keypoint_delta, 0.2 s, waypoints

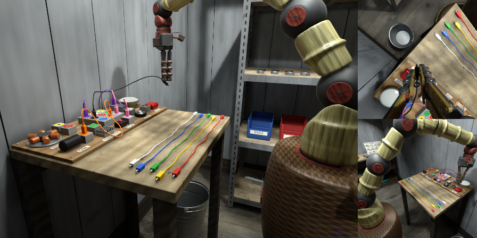R -58 151 1060, 4 99 -9, 38 -10 -92, 11. Base. Camera 310, 0 31 95, 100 0 0

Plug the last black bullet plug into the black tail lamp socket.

R492490522464496480456499500 B500500500
